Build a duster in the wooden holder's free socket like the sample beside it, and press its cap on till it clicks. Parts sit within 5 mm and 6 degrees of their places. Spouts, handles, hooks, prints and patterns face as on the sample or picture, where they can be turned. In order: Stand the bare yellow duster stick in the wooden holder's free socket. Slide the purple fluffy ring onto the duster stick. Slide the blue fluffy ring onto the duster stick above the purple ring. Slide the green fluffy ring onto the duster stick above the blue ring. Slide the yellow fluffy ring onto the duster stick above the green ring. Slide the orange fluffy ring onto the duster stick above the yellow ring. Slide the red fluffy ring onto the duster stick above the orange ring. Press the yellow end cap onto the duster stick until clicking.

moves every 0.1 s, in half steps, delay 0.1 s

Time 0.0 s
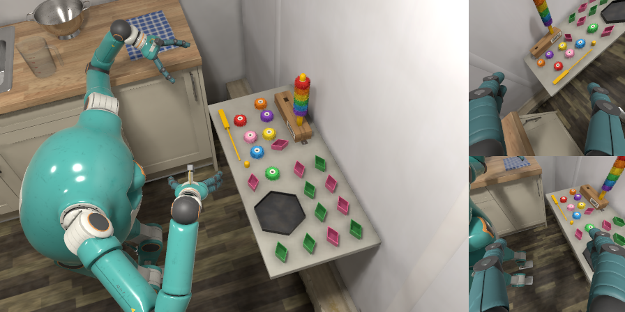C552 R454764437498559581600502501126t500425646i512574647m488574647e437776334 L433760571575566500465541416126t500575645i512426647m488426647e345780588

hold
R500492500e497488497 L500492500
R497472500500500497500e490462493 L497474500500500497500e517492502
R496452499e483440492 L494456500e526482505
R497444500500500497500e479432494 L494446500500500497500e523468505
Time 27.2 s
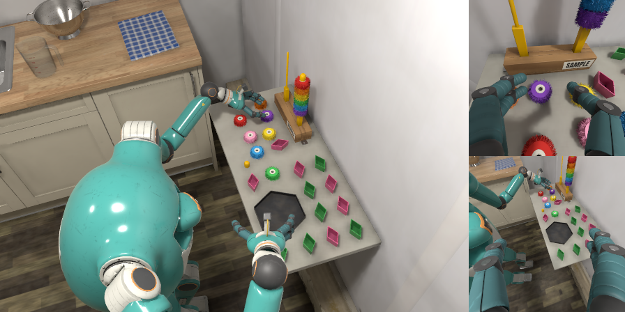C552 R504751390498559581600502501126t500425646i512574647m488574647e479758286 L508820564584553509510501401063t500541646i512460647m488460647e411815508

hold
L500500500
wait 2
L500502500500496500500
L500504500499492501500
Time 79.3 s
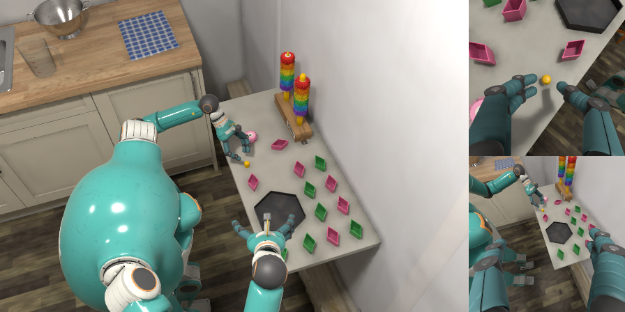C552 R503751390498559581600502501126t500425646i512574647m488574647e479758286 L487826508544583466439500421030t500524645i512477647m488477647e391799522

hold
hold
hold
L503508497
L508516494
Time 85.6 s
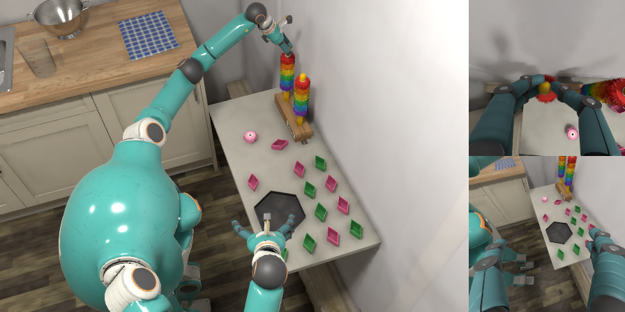C552 R503751390498559581600502501126t500425646i512574647m488574647e479758286 L536763582550584522529509405012t500514645i512488646m488481647e447747540

L500520500t500482491i500512495m500517493
L500522500t500482491i500512495m500518493
L500530500t500480490i500514495m500520492
L501538501t500478489i500516494m500522491
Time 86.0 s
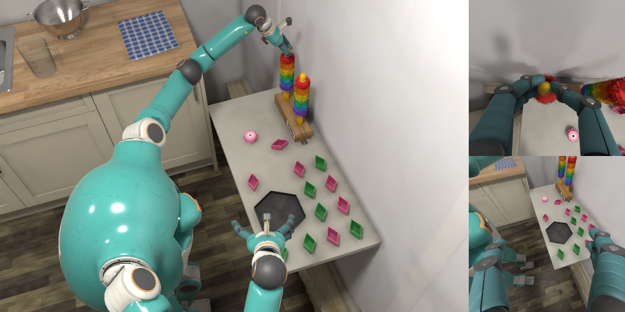C552 R503751390498559581600502501126t500425646i512574647m488574647e479758286 L536764582551583523529509405010t500512644i512489646m488482646e445749541

L501542501t500476487i500518492m500524490
L501544501i500519491m500522492
L502546504
L503544506
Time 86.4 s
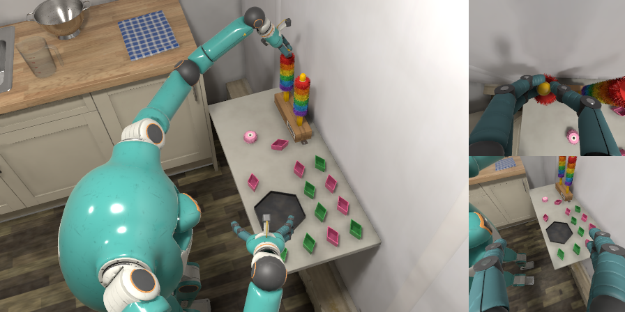C552 R503752390498558581600502501126t500425646i512574647m488574647e479758286 L536765582552582524529509405009t500511644i512490645m488482646e444749541

L502536504
L503526503
L503516503
L502506504
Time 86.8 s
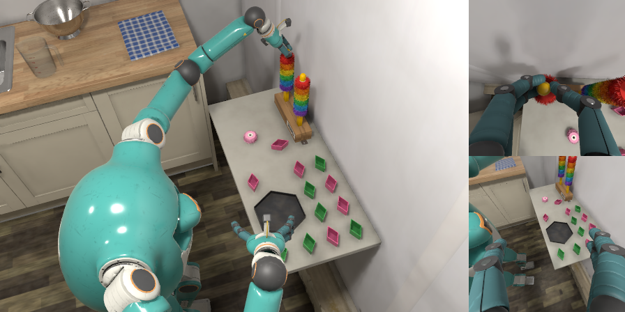C552 R503752390498559581600502501126t500425646i512574647m488574647e479758286 L536765582551583523529509405009t500511644i512490645m488481646e445749541

L500500503
L501494501
L500492500e508500497
L500492500t500481491i500514494m500519493
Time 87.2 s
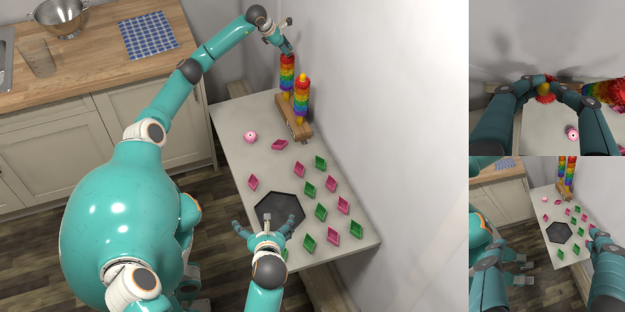C552 R503751390498559581600502501126t500425646i512574647m488574647e479758286 L536764582550584523529509405009t500512644i512490645m488481646e446748540

L500496500t500483492i500512495m500517494
hold
hold
L500504500
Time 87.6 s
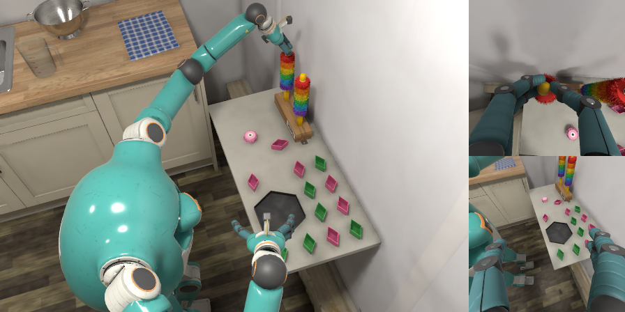C552 R503751390498559581600502501126t500425646i512574647m488574647e479758286 L536763582550584522529509405009t500512644i512490646m488481647e447748540

L500506500t500487494i500509496m500513496
L501508499t500495498i500503499m500504499
Lt500501500i500499500m500499500
L500504500t500502500i500498500m500498500
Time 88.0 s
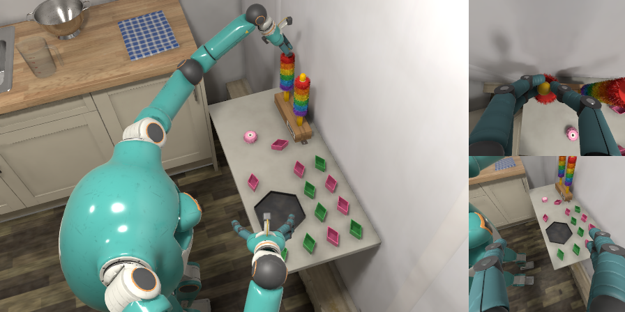C552 R503751390498559581600502501126t500425646i512574647m488574647e479758286 L536764582550584522529508405011t500513645i512489646m488480647e447748540

Lt500503500i500497500m500497500
Lt500504500i500496500m500496500
L499500499t500514500i500483500m500488499
L494492497t500521500i500477500m500481499
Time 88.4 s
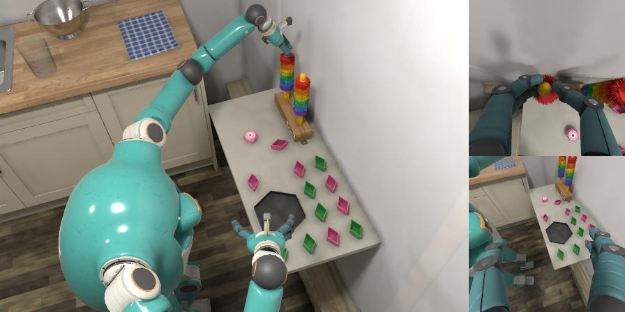C552 R503751390498559581600502501126t500425646i512574647m488574647e479758286 L536764582550584522529508405022t500519645i512483646m488475647e446748540

L484480494t500520501i500479501m500484500
L468464487i500487500m500493500
L452454478i500494500m500499500
L431464469e434494518
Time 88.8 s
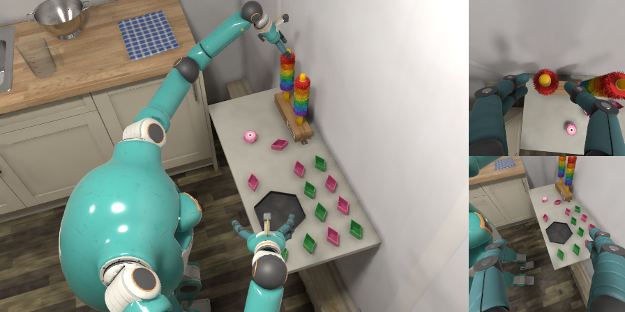C552 R503751390498559581600502501126t500425646i512574647m488574647e479758286 L530757579550584523529509405058t500538646i512463647m488461647e440746542

L414478461e420508519
L409490460e420528513
L412494460e435536508
L428498469
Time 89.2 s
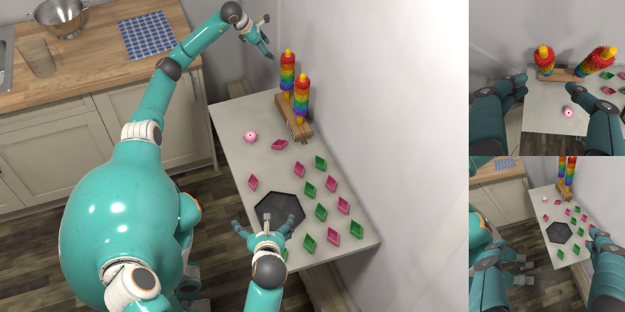C552 R503751390498559581600502501126t500425646i512574647m488574647e479758286 L511753571550583523529508405059t500538646i512462646m488462646e424751546

L448500479e463520501
L467498486e472504501
L477500490e477498501
L486502495e483496501
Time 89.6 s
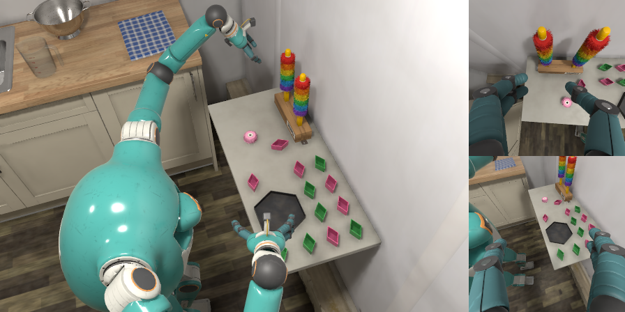C552 R503751390498559581600502501126t500425646i512574647m488574647e479758286 L503753567550584522529508405059t500538646i512462646m488462646e418753546

L491500498e486494501
hold
hold
hold
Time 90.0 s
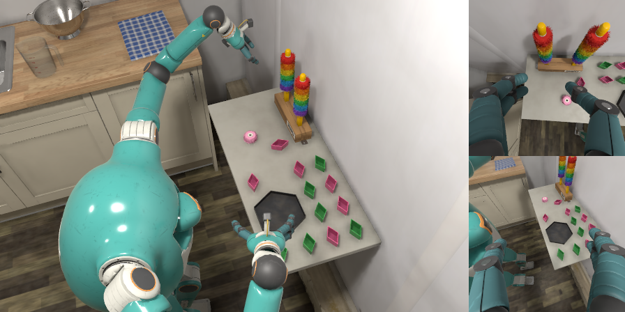C552 R503751390498559581600502501126t500425646i512574647m488574647e479758286 L502753567550584522529508405059t500538646i512462646m488462646e416752546

hold
hold
hold
hold
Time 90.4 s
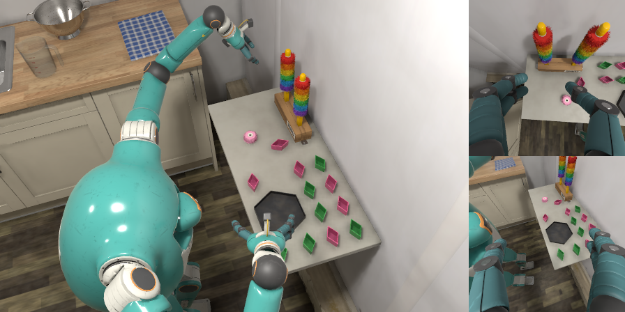C552 R503751390498559581600502501126t500425646i512574647m488574647e479758286 L502753567550584522529508405059t500538646i512462646m488462646e416752546

hold
hold
hold
hold
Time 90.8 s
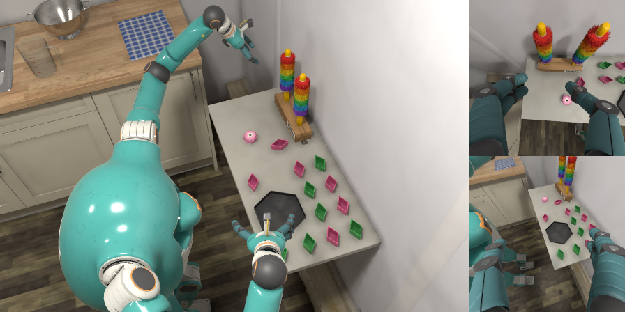C552 R503751390498559581600502501126t500425646i512574647m488574647e479758286 L502753567550584522529508405059t500538646i512462646m488462646e416752546

done
